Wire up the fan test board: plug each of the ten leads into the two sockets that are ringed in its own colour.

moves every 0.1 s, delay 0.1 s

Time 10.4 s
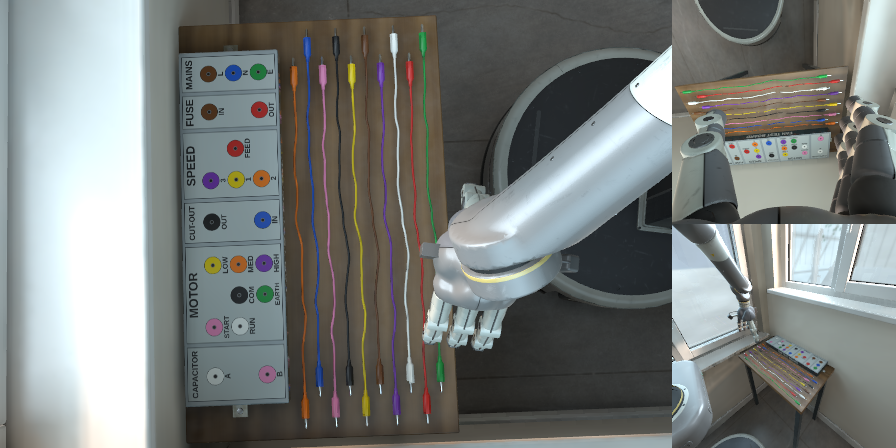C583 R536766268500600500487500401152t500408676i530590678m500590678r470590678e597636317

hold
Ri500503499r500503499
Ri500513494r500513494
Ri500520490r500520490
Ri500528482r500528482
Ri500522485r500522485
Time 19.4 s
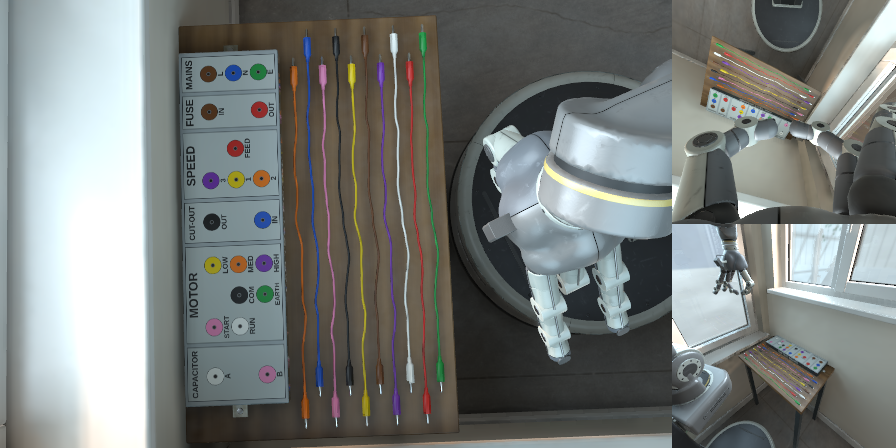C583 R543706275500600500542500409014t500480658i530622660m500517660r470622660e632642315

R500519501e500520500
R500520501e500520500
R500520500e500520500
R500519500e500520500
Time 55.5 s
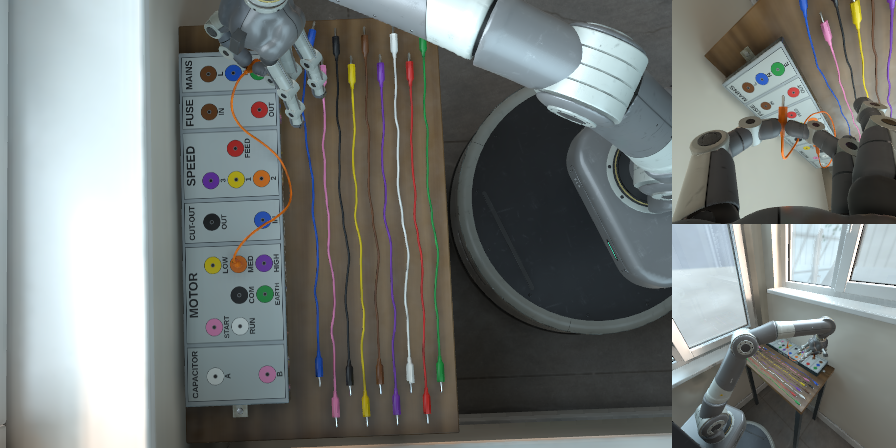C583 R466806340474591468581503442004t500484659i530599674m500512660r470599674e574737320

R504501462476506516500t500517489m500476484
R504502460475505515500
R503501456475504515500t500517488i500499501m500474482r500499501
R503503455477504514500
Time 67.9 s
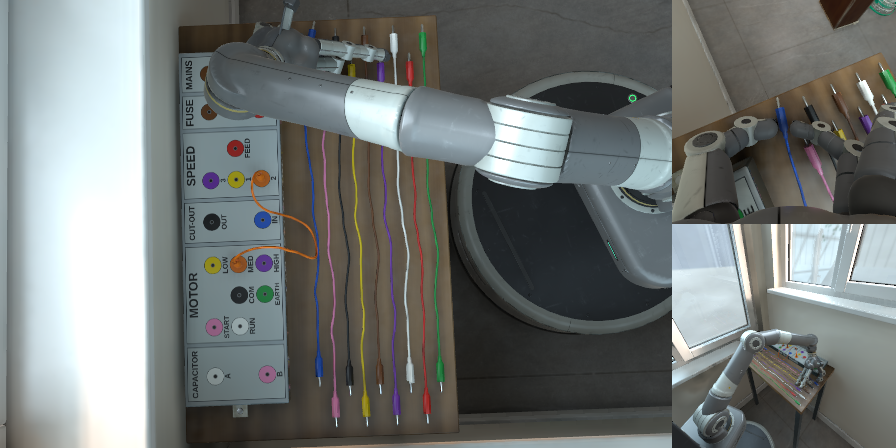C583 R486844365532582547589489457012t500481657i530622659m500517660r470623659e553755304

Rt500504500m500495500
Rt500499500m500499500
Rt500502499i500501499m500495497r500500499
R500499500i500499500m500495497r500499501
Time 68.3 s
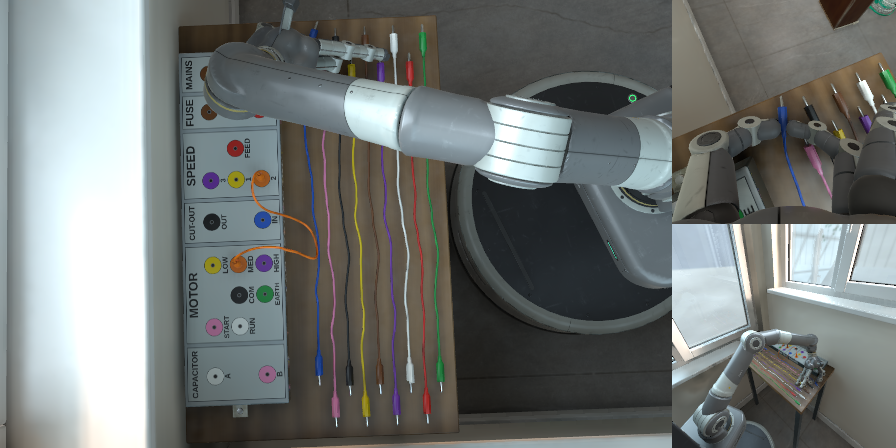C583 R486844365533582546589489457006t500483657i530621660m500513660r470622659e553755304

R500494500r500498501
R500488501i500500499m500496498r500499501
R500482500t500503498i500501499m500495498r500498501
R500479500t500504498i500501499m500494497r500494505
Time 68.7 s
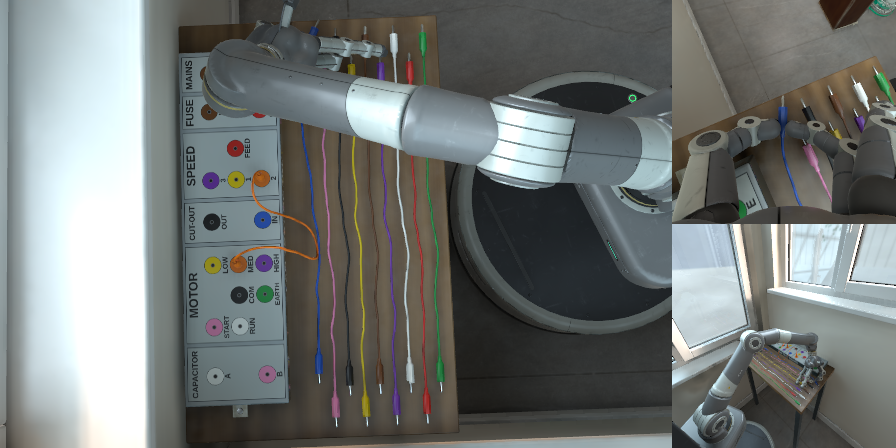C583 R486840365532582546589489457005t500483658i530616665m500512659r470621661e553754304

R500480500i500499501m500493497r500492506
R500483500t500505497i500498502m500492496r500492506
R500489500i500497502r500492506
R500495500t500506497i500496502r500492505
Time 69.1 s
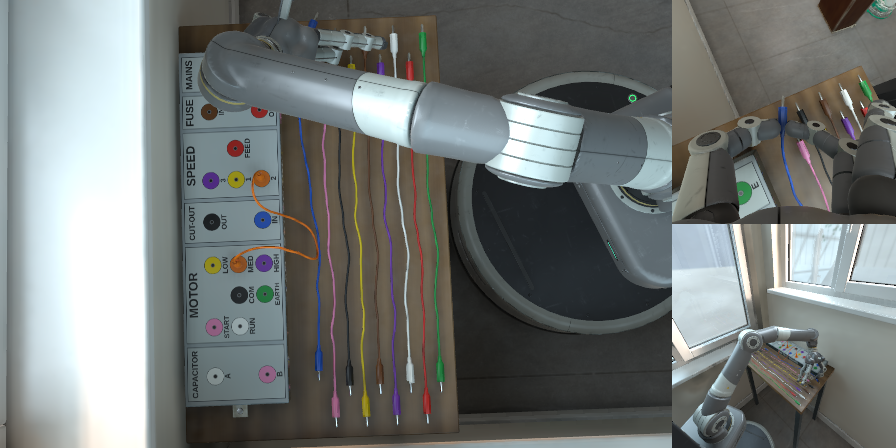C583 R486832365532582546589489457004t500484658i530612667m500512659r470612668e555752304

R500498500i500496502
Ri500494503r500497502
Ri500492505r500495502
Ri500492505r500495503
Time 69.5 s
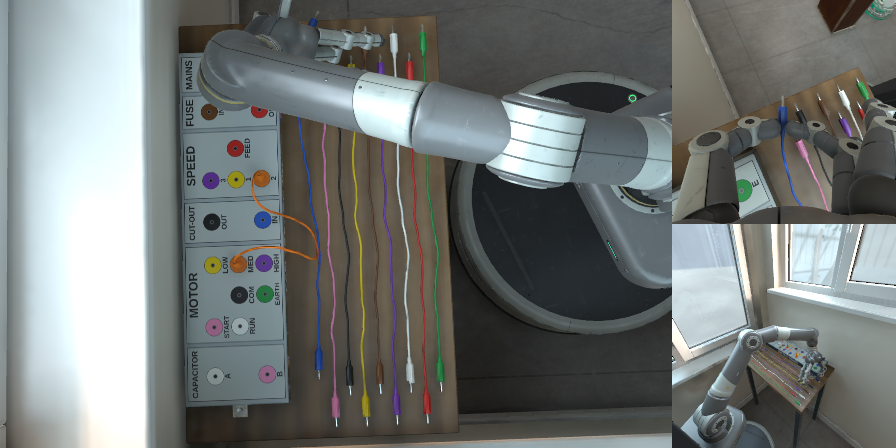C583 R486831365532582547589489457004t500484658i530606670m500512660r470606671e556752304

R500499500499500500500i500493504m500490495r500497502
R497491499494500502500t500508495i500497501m500487493r500496502
R495481497488501505500r500498501
R495475497482501508500t500510495i500498501m500485492r500499500
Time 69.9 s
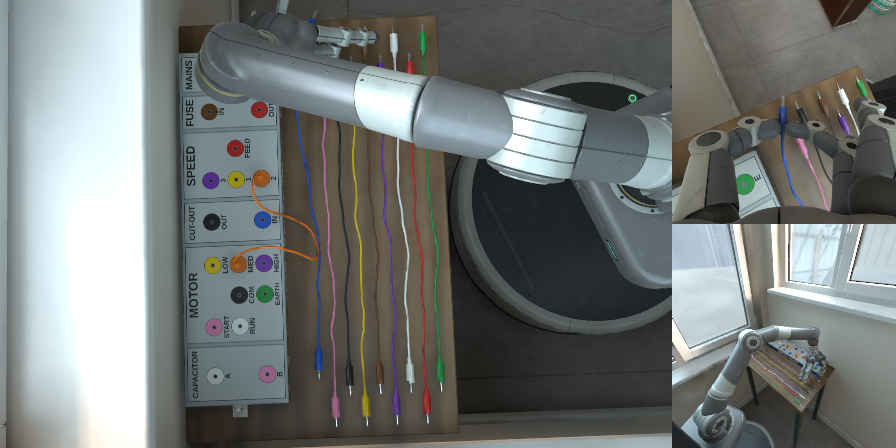C583 R485827364530587539590488457004t500484658i530599675m500511660r470599675e557750307

R494473497477501510500i500496502r500499500
R493473498474501511500t500511494m500483490
R493474498473501511500t500512493i500498500m500482489r500498501
R493475497472501512500t500513492i500502499m500481488r500499500e510495537
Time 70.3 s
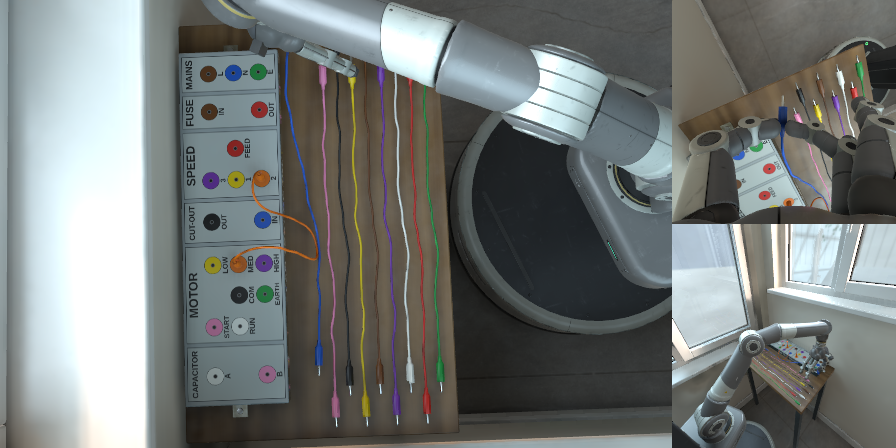C583 R482816362516599504591487460004t500484659i530595676m500511660r470598675e561747320

R493477497471501513500i500504498m500480488r500501499
R491480496471501514500t500514491i500505498m500480487r500503498
R487485492472501514500i500504498m500479487
R484491489472502514500t500515491m500478486r500503499
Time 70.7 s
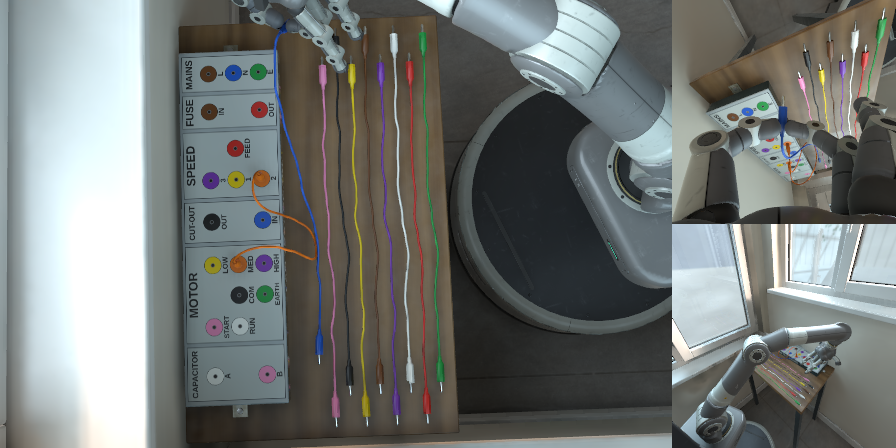C583 R478808359499595468593489464004t500484659i530599674m500511660r470599674e564746331

R483496487472502514500t500515490m500478485
R486498481472502514500
R489500474473502514500t500516489m500476484r500499500
R494501464477502513500
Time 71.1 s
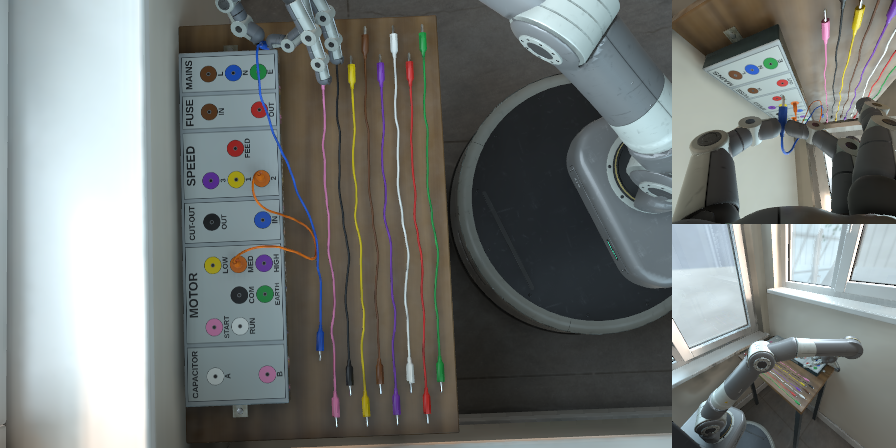C583 R471805351480572433593493465004t500484659i530601673m500511660r470602673e565748341

R498502455482501510500t500517489i500498501m500475483r500498501
R499500447489501506500
R498500444t500518488i500497501m500474482r500498501
R499499442
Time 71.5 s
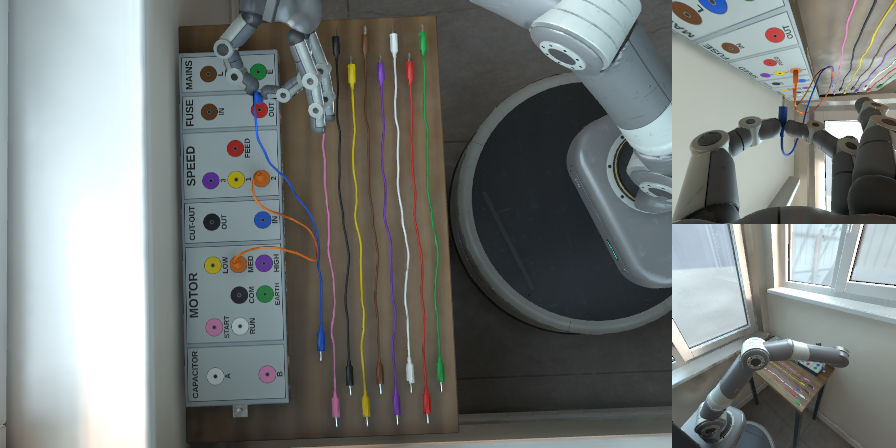C583 R469805331471552420593497464004t500484659i530600674m500511660r470600674e570744338

R499499442t500518487i500498501m500473480r500497501
R499499442
R499501444t500519486i500498501m500472479r500498501
R499507454e506495487
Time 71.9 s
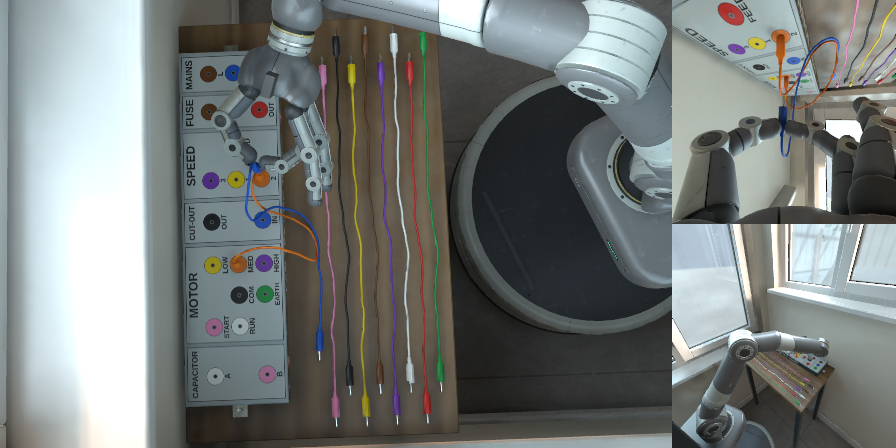C583 R468805302471552420593497464004t500484659i530597675m500511660r470597675e576737324

R499514467i500498501r500498501
R499522483
R500528493
R500530500t500517489i500497501m500475483r500497501
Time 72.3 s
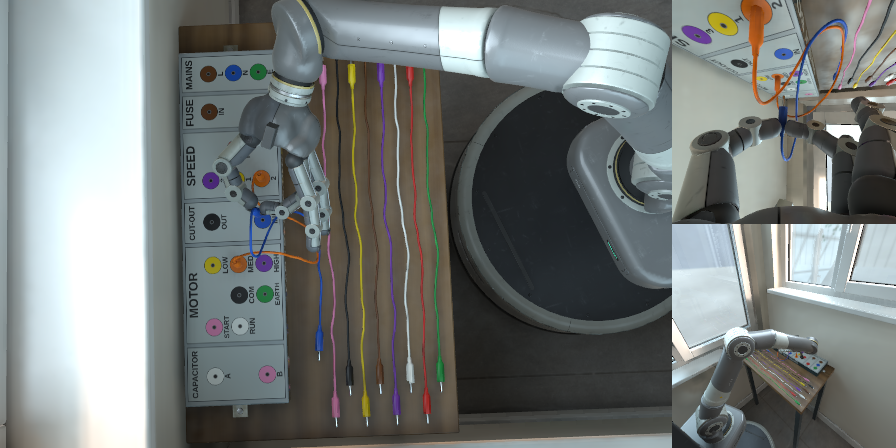C583 R468812292471552420593497465004t500484659i530596676m500511660r470596676e575737322

R501528501t500513491i500494503m500480487r500494503
R500523501t500511494m500485492
R500517501i500498501r500498501
R500509500i500501499r500501499
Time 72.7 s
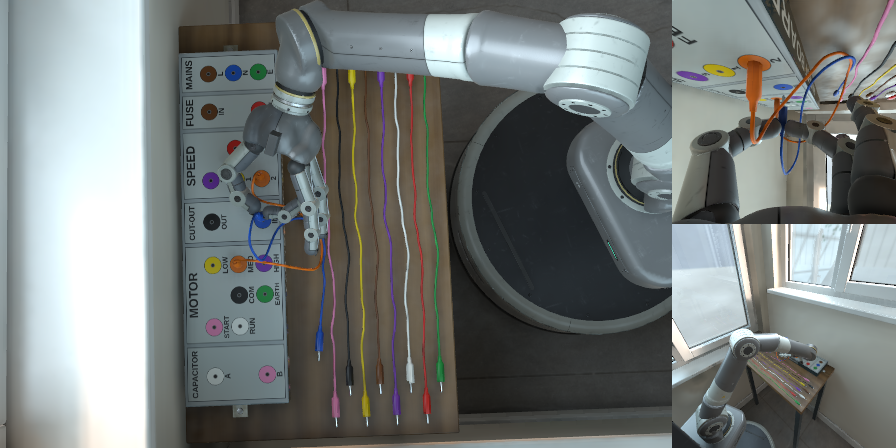C583 R468824292471552420593497465004t500484659i530591678m500511661r470591678e571739322

hold
Ri500503499m500484491r500503499
hold
hold
R500500500501500500500
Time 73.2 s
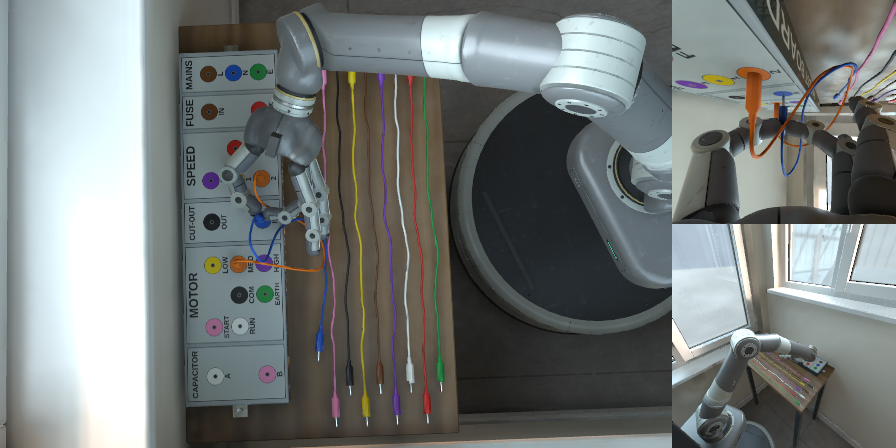C583 R468825292471552420593497464003t500485659i530594677m500511661r470594677e570740323

R500501500502500501500
R500502500
R500503500
R500504500
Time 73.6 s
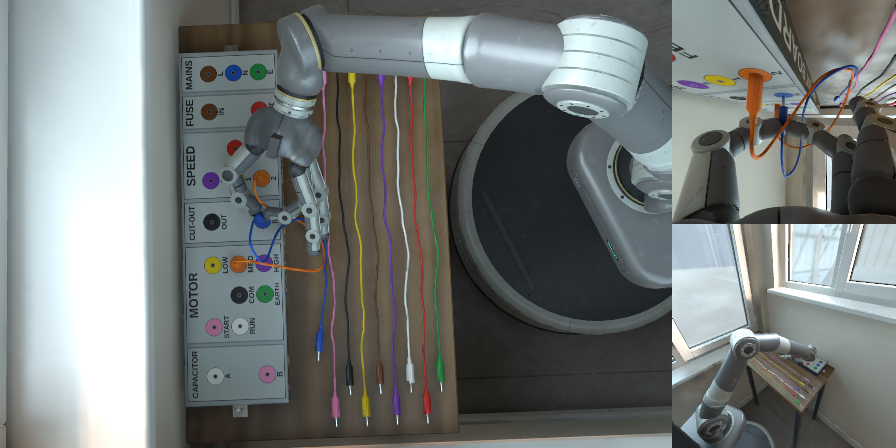C583 R468826292471553421593499464003t500485659i530594677m500511661r470594677e570740322

R501503500
R501503500
R500504500t500512493i500501499m500483490r500501499
R500504500t500513491m500480487
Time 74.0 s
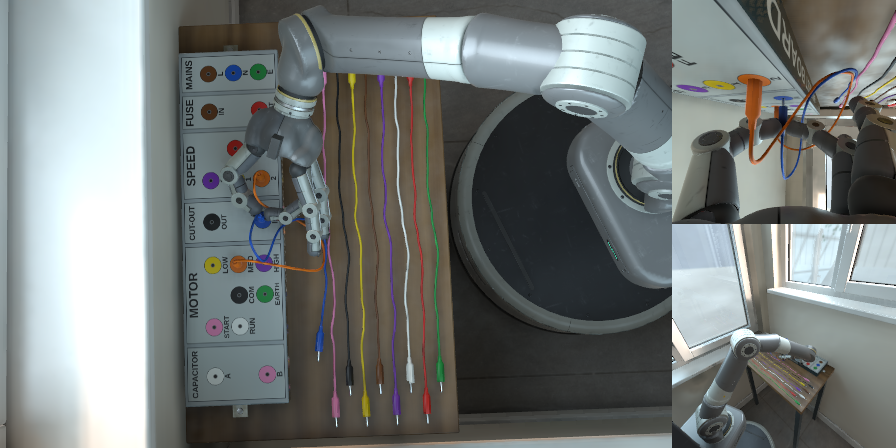C583 R468827292471553421593499464003t500485659i530594677m500511661r470594677e570740322

R500505500t500515490m500477485
R500506500t500517489m500475483
R500505500t500519487m500472480
R500503500t500520486m500470478
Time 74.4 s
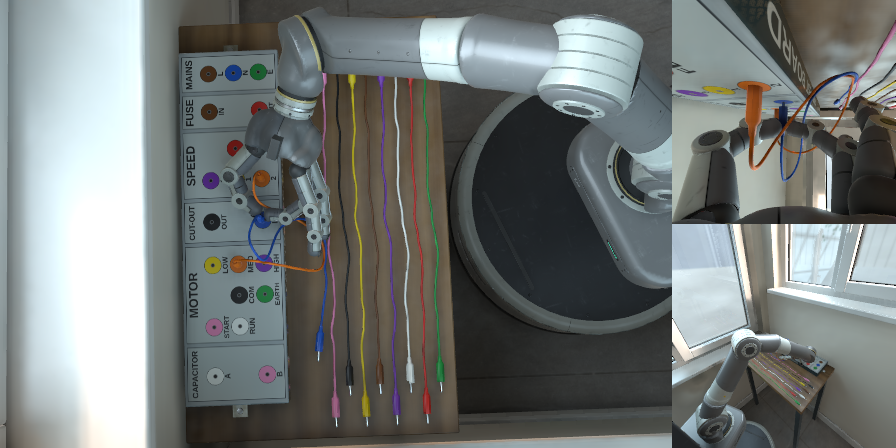C583 R468828292471553421593499464003t500485659i530595676m500512661r470595676e570740322

hold
hold
R500500500
hold
hold
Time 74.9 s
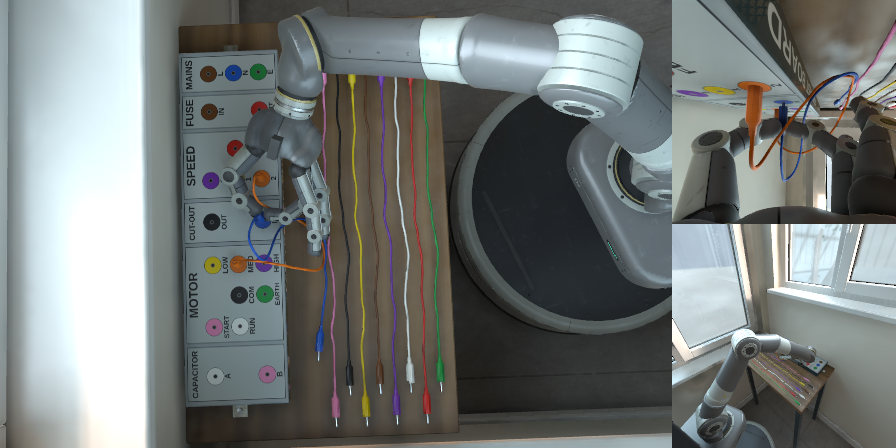C583 R468828292471553421593499464003t500485660i530595676m500511661r470595676e569740322

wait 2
Rt500517488i500505498m500475482r500505498
Rt500507494i500518490m500489492r500518490
Rt500499498i500522487m500502498r500523486
Rt500497498i500524483m500505499r500521487
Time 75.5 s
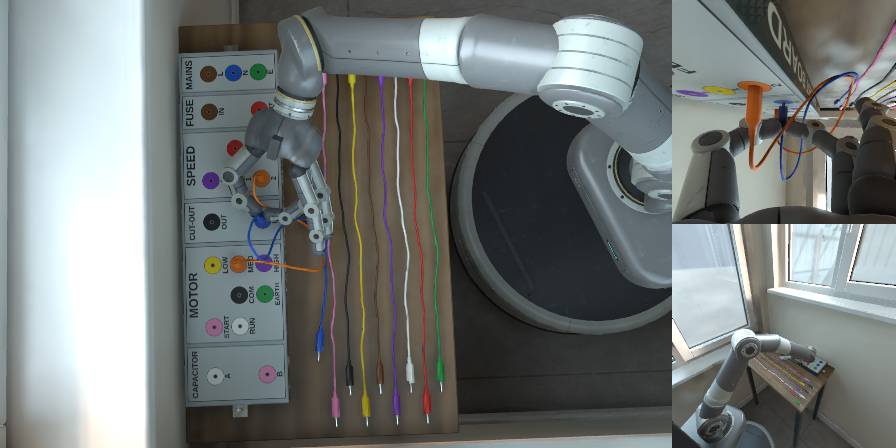C583 R468828292471553421593498464003t500484659i530605671m500511661r470605671e569740322

Rt500496499i500515489m500506500r500516488
Ri500509493r500509493
Rt500498500m500502500
hold
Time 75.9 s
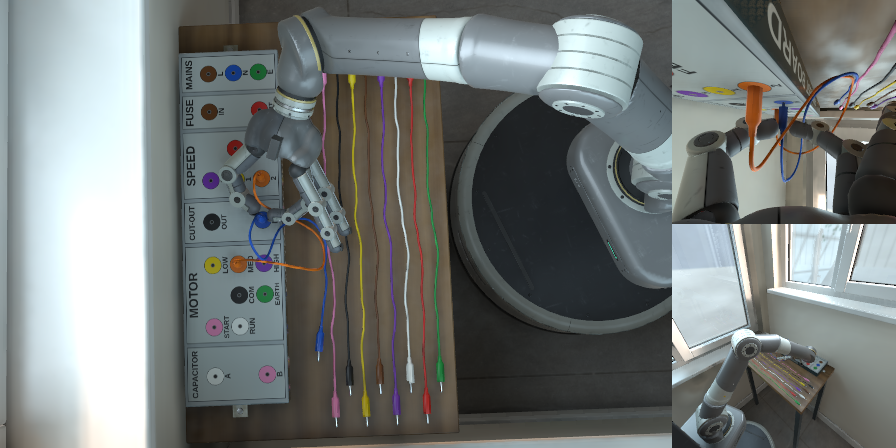C583 R468828292471553421593498464012t500481658i530625657m500517660r470624657e569740322

R500499498504499495500
R499498496508498489500
R498497494511498486500
R498497495512499486500
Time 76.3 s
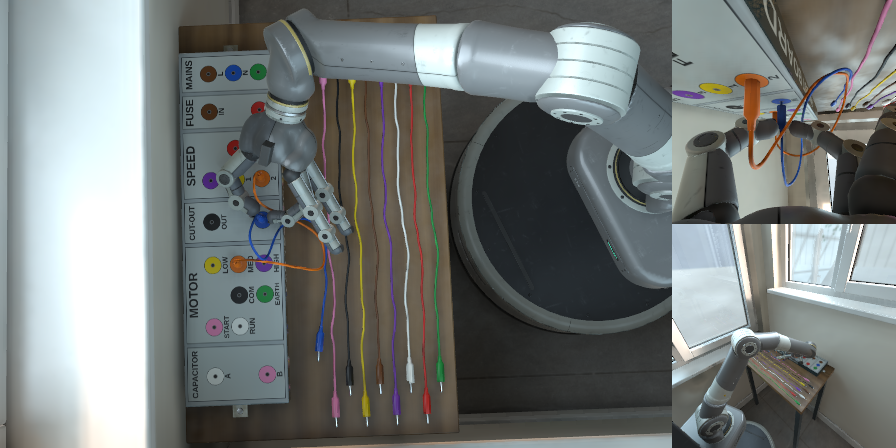C583 R468828291478562425594491466012t500481658i530625657m500517660r470625657e569741320

R499497496508500491500
R499498498
hold
hold
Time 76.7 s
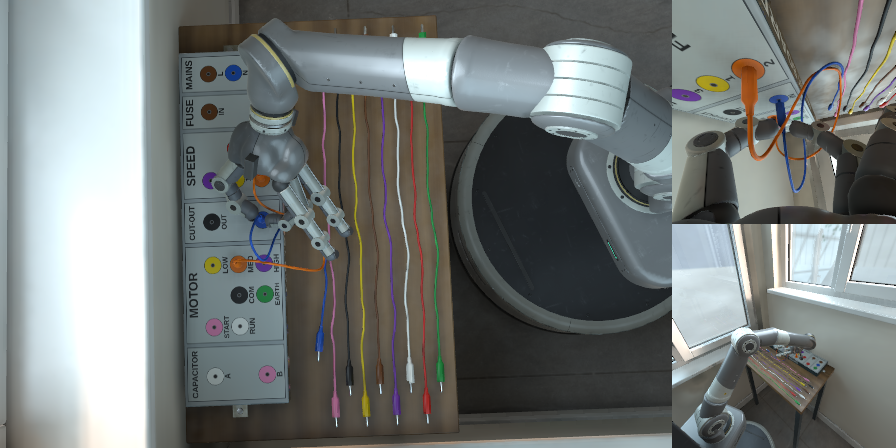C583 R468827290486571431592484465012t500481658i530625657m500517660r470625657e567742316

Rt500503500m500498500
R501500500t500506500m500495500
R501501500
R501502500t500499500m500495500
R501504499t500500499m500499500
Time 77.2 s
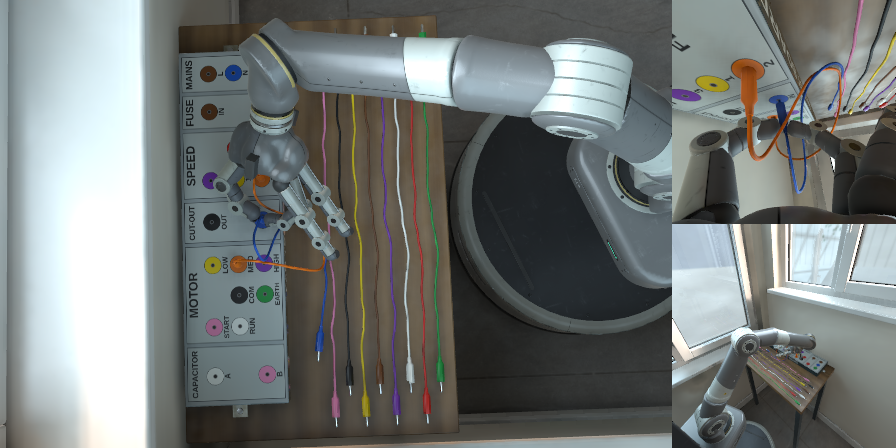C583 R468827290486571431592485465006t500484658i530625657m500514660r470625657e567742316

R500505499t500508495i500498502m500487493r500498502
R499506499t500517490i500494505m500476484r500494505
R500507500t500523485i500491508m500468475r500491508
R500509499i500492507m500469476r500492507
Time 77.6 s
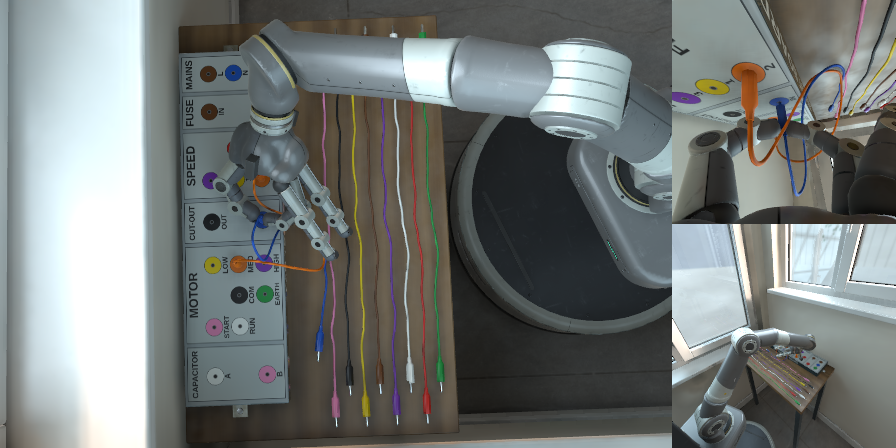C583 R467828290485571431592485465005t500483658i530623659m500512659r470623659e567742316

R500512499i500492506r500492506
R500514499i500492506r500492506
R500513498i500494504r500494504
R501512499
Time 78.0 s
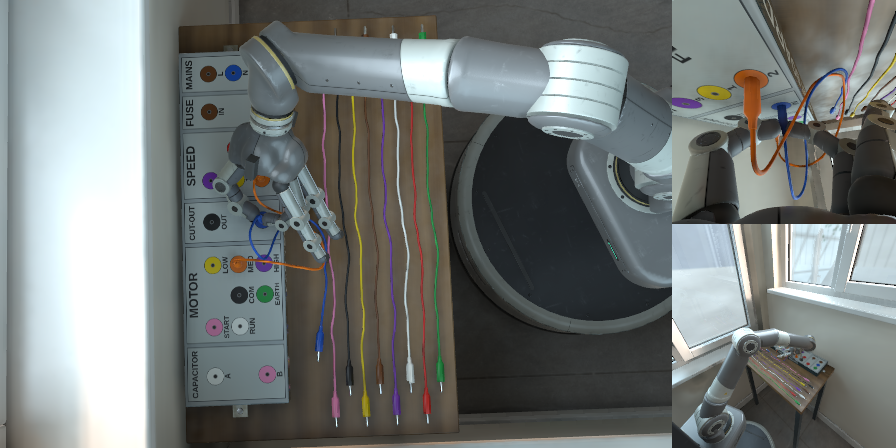C583 R467830290485571431592485465005t500484658i530609669m500512659r470609669e566742316

Ri500499500m500468477r500499500
hold
hold
R502505499
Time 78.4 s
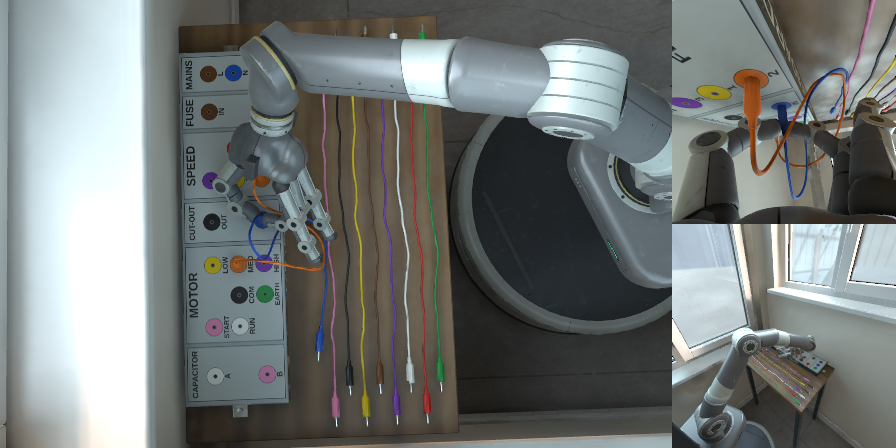C583 R467830290485571431592486465005t500484657i530602674m500512659r470602674e566742316

R502500499t500517490i500505497m500475484r500505497
R502499499t500506497i500502499m500490496r500502499
Rt500499500i500501500m500501500r500501500
Rt500498499m500503500
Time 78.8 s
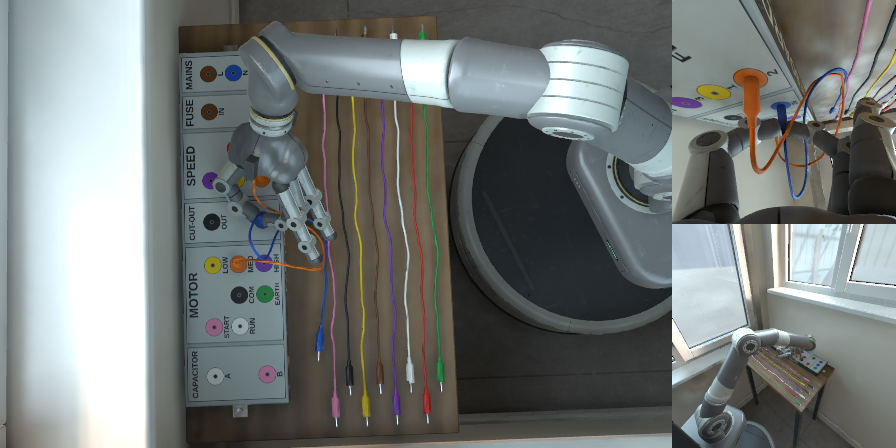C583 R467829290486571431592485465005t500483658i530603673m500511659r470603674e566742316

Rt500497499m500504500
Ri500499501r500499501
Ri500503498m500503500r500503498
Ri500504498r500504498
